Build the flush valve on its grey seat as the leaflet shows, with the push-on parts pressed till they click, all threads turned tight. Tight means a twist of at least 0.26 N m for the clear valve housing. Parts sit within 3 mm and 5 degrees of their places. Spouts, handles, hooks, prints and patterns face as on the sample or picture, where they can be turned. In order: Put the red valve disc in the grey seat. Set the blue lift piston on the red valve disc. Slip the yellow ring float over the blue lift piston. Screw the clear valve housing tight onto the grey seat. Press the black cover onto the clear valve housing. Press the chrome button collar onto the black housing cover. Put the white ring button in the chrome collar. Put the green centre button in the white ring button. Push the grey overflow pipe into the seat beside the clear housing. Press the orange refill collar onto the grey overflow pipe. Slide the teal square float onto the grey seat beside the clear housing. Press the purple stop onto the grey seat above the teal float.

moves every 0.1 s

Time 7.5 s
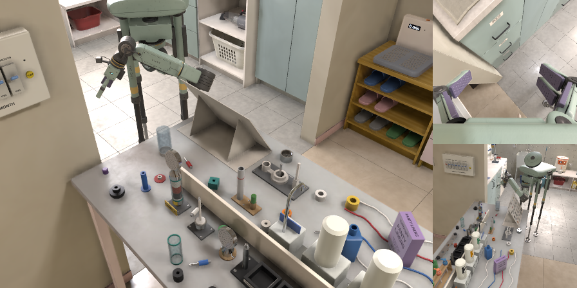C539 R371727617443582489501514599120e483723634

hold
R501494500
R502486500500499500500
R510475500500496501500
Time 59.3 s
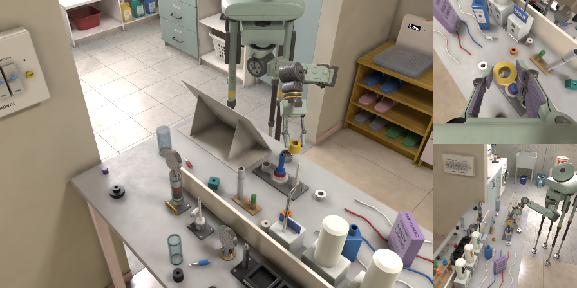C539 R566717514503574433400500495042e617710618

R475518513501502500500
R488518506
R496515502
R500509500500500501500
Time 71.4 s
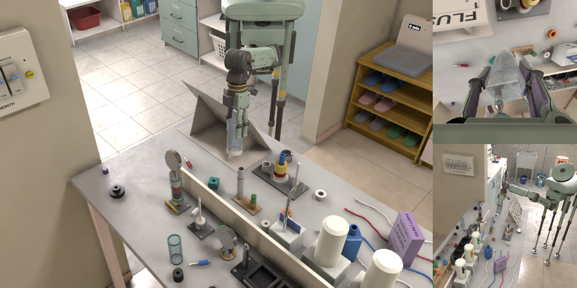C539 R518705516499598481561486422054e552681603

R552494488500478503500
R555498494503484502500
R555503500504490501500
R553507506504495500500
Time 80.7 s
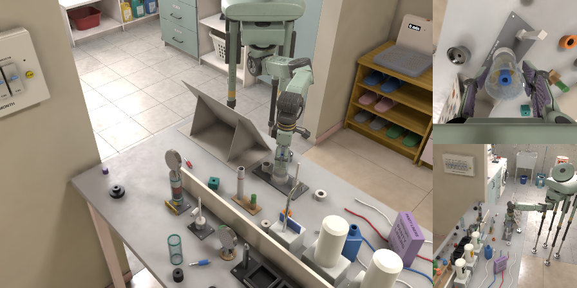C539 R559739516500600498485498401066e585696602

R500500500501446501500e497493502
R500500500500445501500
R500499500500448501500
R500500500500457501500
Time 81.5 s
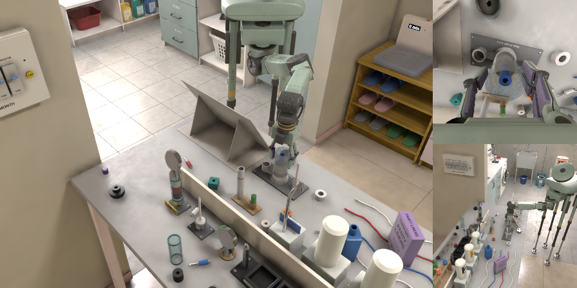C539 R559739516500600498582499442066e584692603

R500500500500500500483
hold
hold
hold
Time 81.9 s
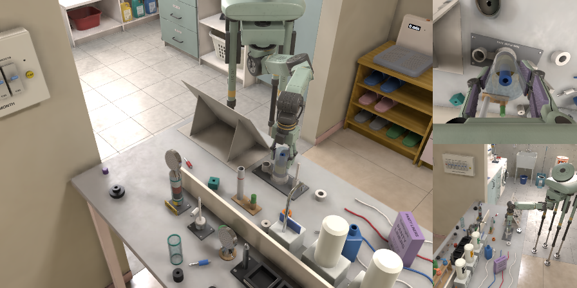C539 R559739516500600498582499442055e584692603

hold
hold
hold
hold
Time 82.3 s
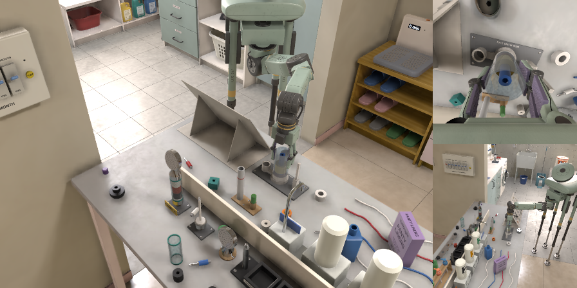C539 R559739516500600498582499442054e584692603

R500500500500514500500
R500500500500529500500
R500500500500541499500
R499500500500550499500
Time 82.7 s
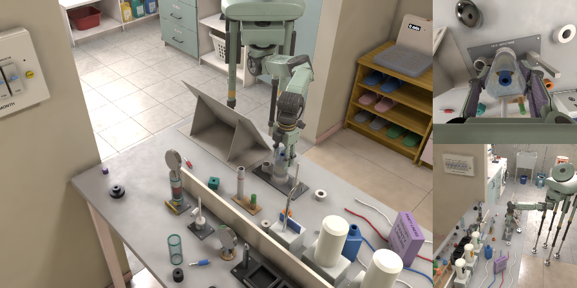C539 R559739516500600499545499410054e585693603

R500500500500553499500
R500500500499554499500
R500500500499555499500
R499500500499555499500
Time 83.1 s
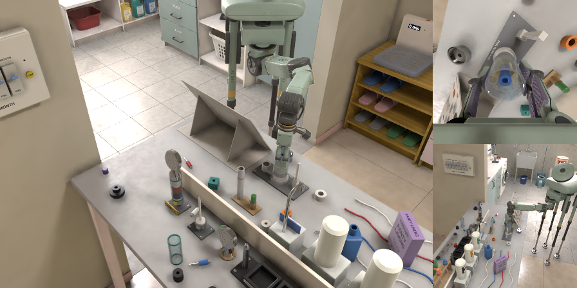C539 R559740516499600500465499406054e585695602

R499500500499555499500
R499500500499554499500
R500500500499554499500
R500500500499555499500
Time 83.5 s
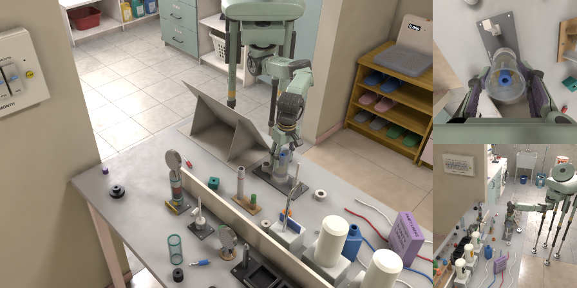C539 R559740516500600500412500453054e585697601

R499500500499554499500
R499500500499554499500
R499500500499556499500
R499500500499555499500
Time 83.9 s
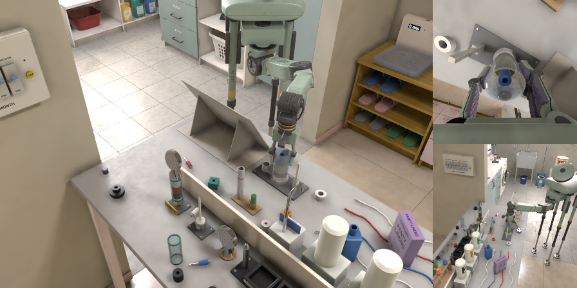C539 R559740516499600499410500543055e586699601

R499500500499554499500
R499500500499555498500
R499500500499555498500
R499500500498554498500
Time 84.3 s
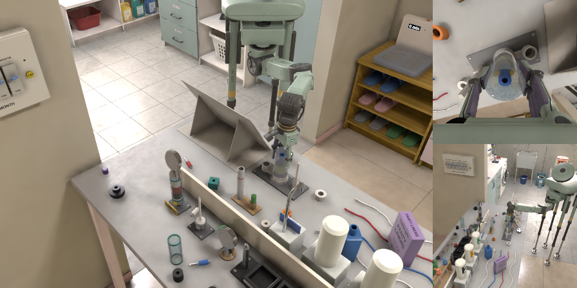C539 R559740516499600500471500596055e586700600

R499500500498554498500
R499500500498555498500
R499500500498555499500
R499500500498555499500
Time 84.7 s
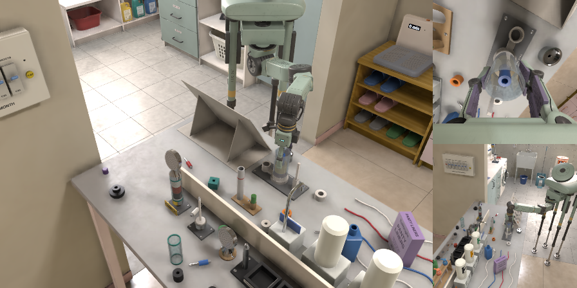C539 R559740516500600500550500587055e585701600

R499500501498554500500
R499500501498556500500
R499500501499554500500
R499500500499553500500
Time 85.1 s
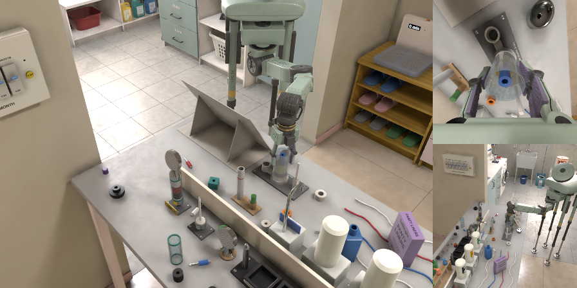C539 R559740516501600499598500521054e586702600

R500500500500543500500
R500500501500530500500
R500500501500517500500
hold
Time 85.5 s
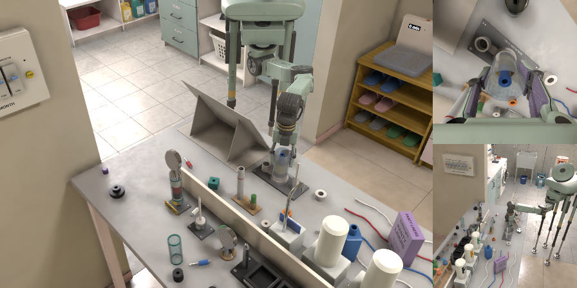C539 R559740516500600499599500483054e587702600

hold
R499500500500500500512
hold
R500500500
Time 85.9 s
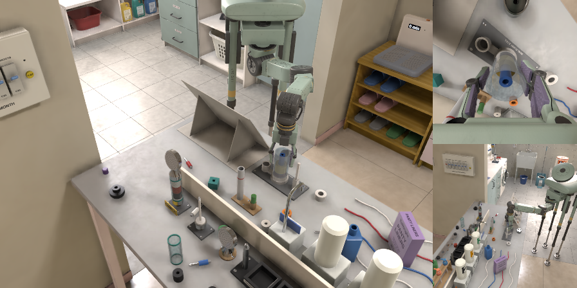C539 R559740516500600499598500482064e586703600

hold
R501500500500498500500
R500500500500490500500
R500500500500481501500
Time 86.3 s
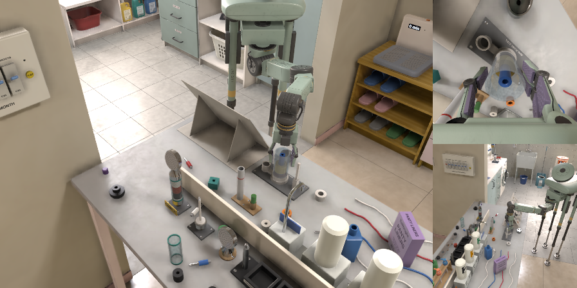C539 R559740516500600499600500492067e586702600

R500500500500477501500
R500500500500476500500
R500500500500476500500
R500500500500476500500
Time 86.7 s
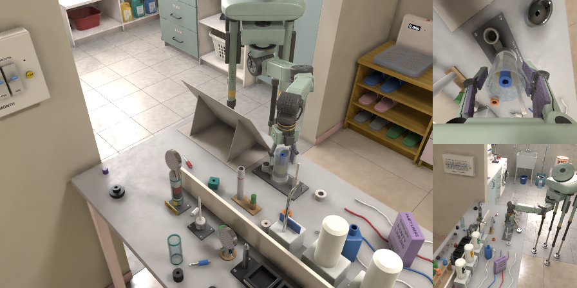C539 R559740516500600499597500524067e587702600

R500500500500477500500
R500500500500479501500
R500500500500486501500
hold
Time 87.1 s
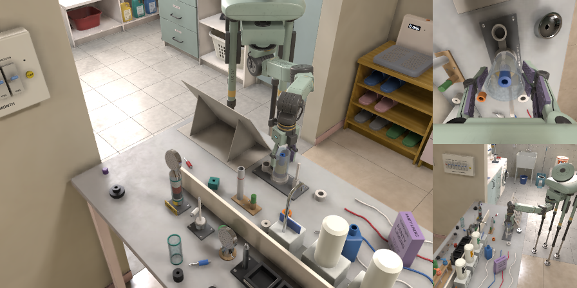C539 R559740516500600499586501552067e587702600

hold
R500500500500500500480
hold
hold
hold
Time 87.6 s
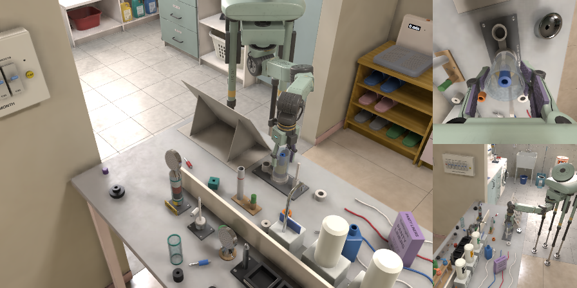C539 R559740516500600499585501552055e587702600

hold
hold
hold
hold
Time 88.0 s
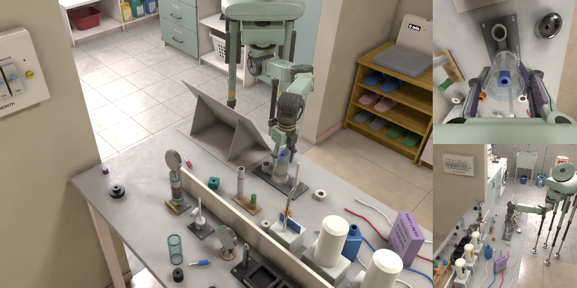C539 R559740516500600499585501552054e587702600

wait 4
R499500500
hold
hold
R499501500500507500500
R499501500500514500500
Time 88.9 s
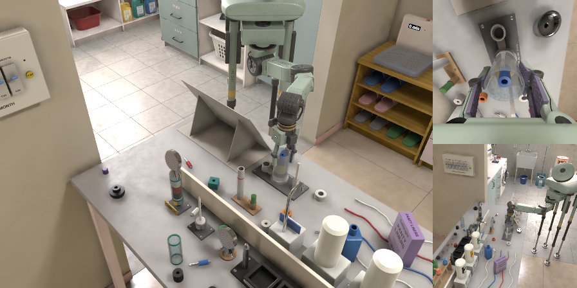C539 R559740516500600499589501546054e587702600

R499501500500517499500
R499501500500516499500
R499501500500510499500
hold
hold
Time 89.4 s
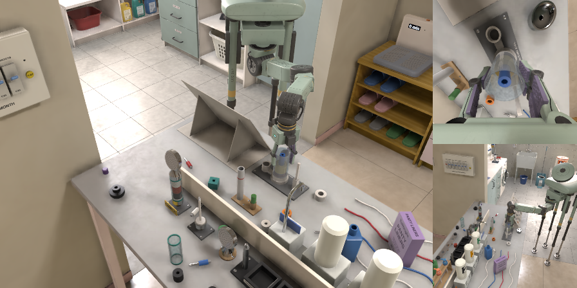C539 R559740516500600499594501533054e587702600

R499500500500505499512
hold
hold
hold
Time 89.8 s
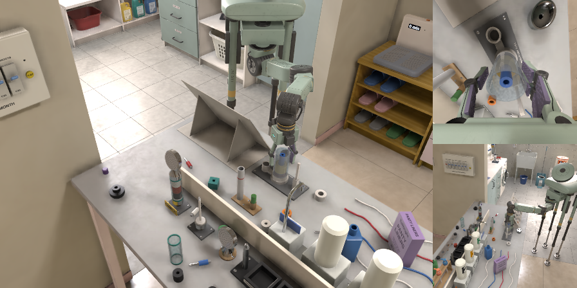C539 R559740516500600499595500530067e586702600

R501500500500501500500
hold
R500500500
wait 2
R500492500
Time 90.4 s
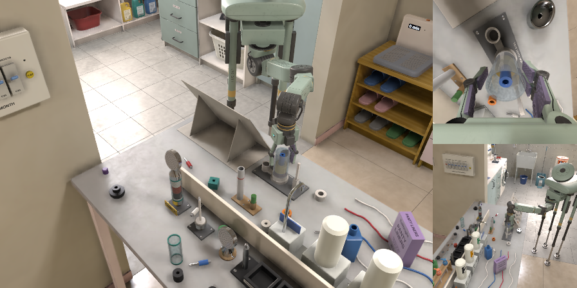C539 R559740516500600499596500529066e586702600

R500482500
R499473500
R499467500
R501463501499497500500
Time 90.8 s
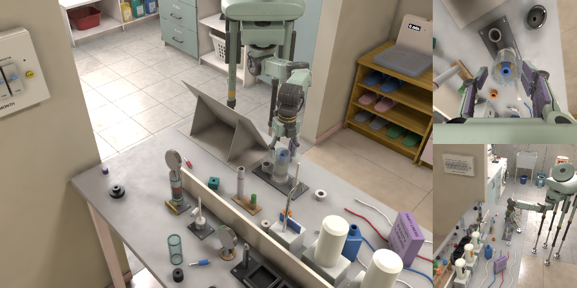C539 R559729516500600499596501529066e581697600

R504461502498493499511
R512457504497482499500
R519455507494470499500
R524458509492462499500
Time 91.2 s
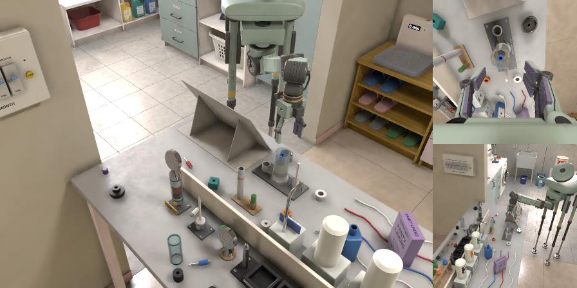C539 R564711518502600493584502554078e577688603

R527463510491459500500
R527467509490458502500
R526471510489458503500
R526473510489458505500
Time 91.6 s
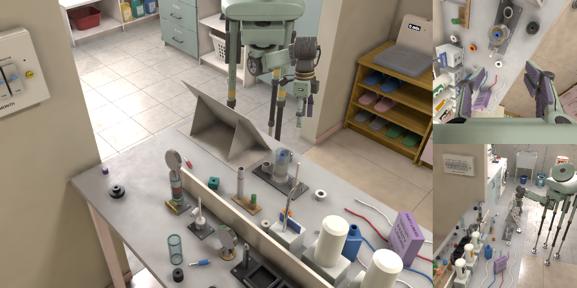C539 R574697522507598483544513589077e586680611

R527473510488458506500e521490520
R527475510487459507500e522495518
R527477510487459508500e522497517
R527478510487460510500e520498516
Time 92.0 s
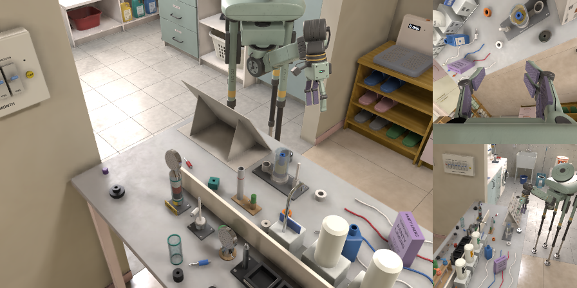C539 R587685526513594469474533591077e596676619

R527479510486460511500e520498517
R527480510485461512500e519498518
R527480509484462513500e518498518
R527480510484461515500e518498519
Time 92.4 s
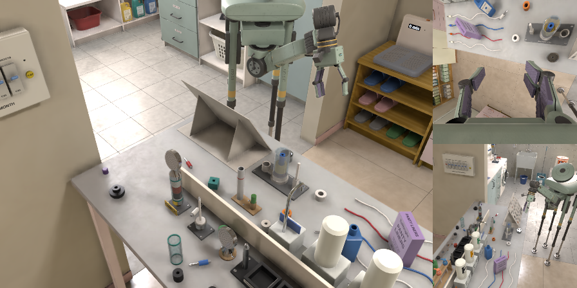C539 R599675531518589457423540550077e604675627

R526481510484462516500e517500517
R527482510483463517500e518507513
R527484510483465517500e517508513
R524486509484469516500e515504515
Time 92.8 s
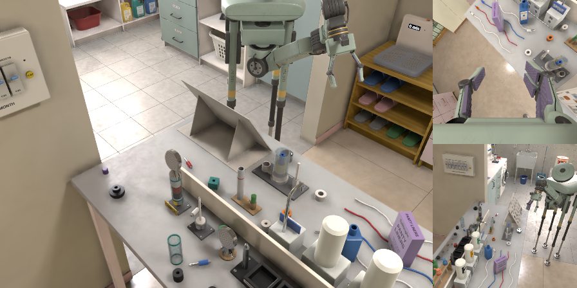C539 R611667535523582447403522492077e612677633

R520488508485473515500e513503514
R515493506489481512500
R509497503494489507500
R504499501497494503500
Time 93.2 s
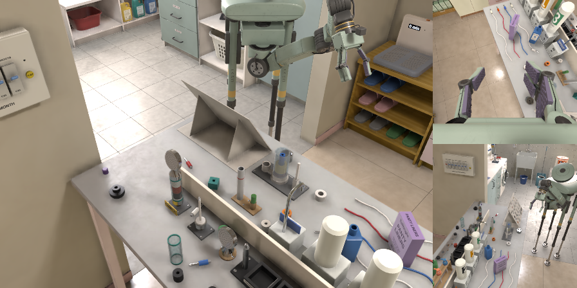C539 R618664538526577441408501461077e616678638

hold
hold
hold
hold
B500497499
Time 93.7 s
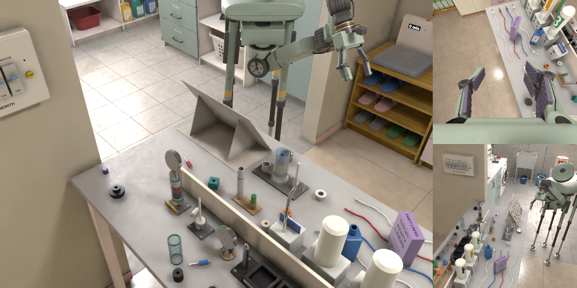C539 R618664538526577441409500459077e617678638

B500493498
B499490497
B499487497
B499484496
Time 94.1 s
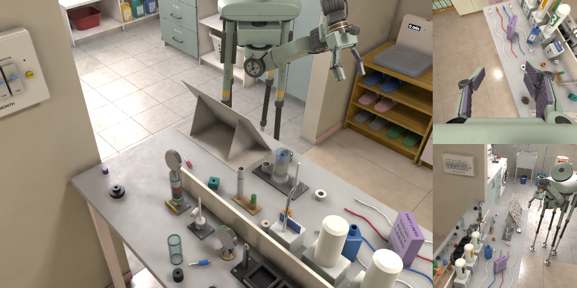C539 R611664538526577441408500460077e612678638

B499481495
B499478494
R500500500 B499475494
B498473493
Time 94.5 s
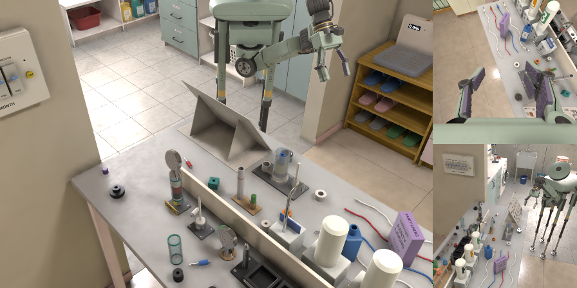C539 R599664537525577441408500462077e601678638

B498470492
B498467491
B498465491
B498464490
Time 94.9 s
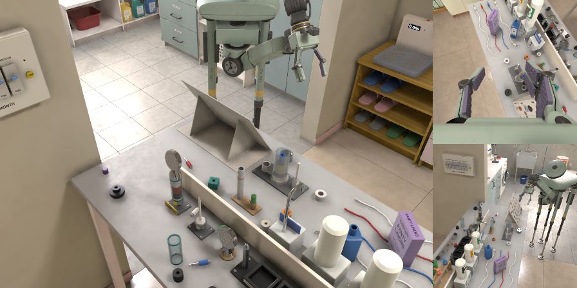C539 R580664537523577440407500464077e584678638

B498462490
B498460490
B497458489
B497458488
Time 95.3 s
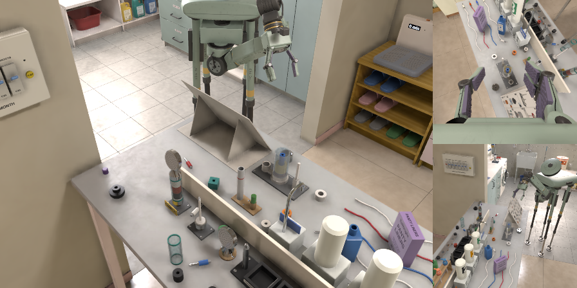C539 R553664538521577439405500467077e563678638

B497457488
B497456488
B497456488
B497455488
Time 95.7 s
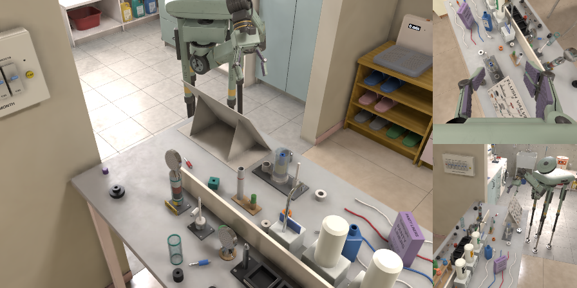C539 R526664540519577438404500471077e541678640

B498454489
B498455489
B497457488
B497457488
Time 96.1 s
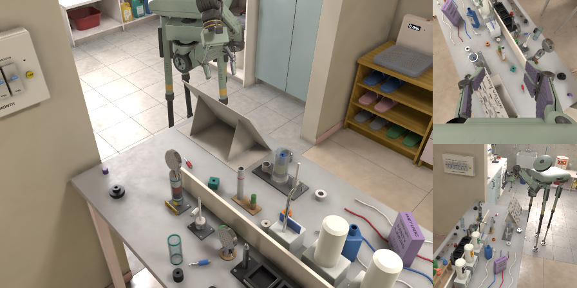C539 R500664543517577438403500474077e517678642

B497458489
B498460489
B498461490
B498463490
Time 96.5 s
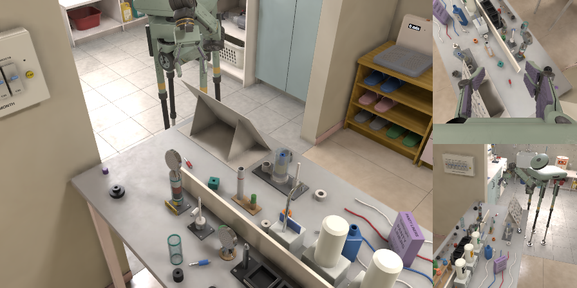C539 R479664546515577437403500477077e496678645

B497464491
B498467491
B498469492
B498472492
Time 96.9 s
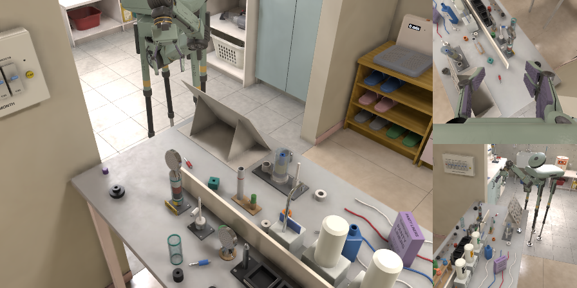C539 R456664550513577437402500480077e479678648

B498474493
B499477494
B499480495
B499483495
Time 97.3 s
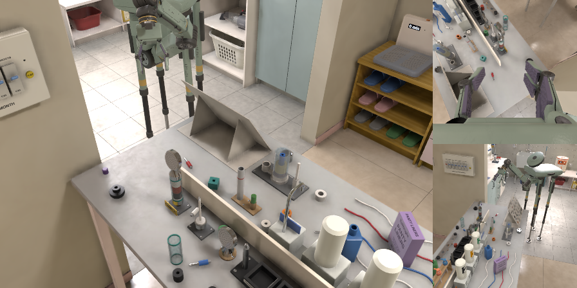C539 R443664552512577437402500482077e467678650

B499486496
B500489497
B500492498
hold
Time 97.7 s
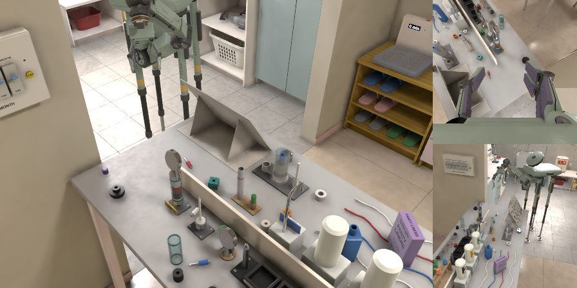C539 R437664553511577437402500483077e461678651

hold
hold
hold
hold
